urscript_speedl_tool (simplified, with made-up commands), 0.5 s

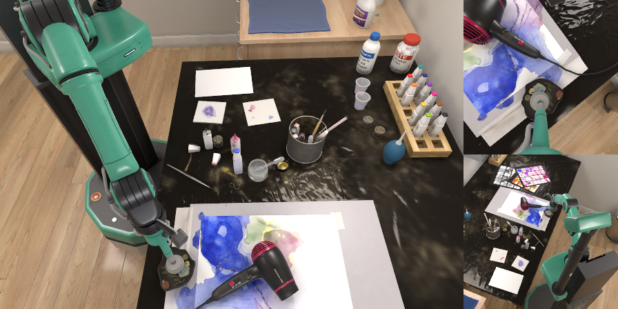R -171 761 237, 13 97 -22, -54 -12 -84, 0. Camera 790, -4 80 60, 100 5 0

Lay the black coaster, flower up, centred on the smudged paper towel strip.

speedl(in_tool([-0.007, 0.001, 0.024, 0.01, -0.03, 0.01]), a=5)
rq_move(255)
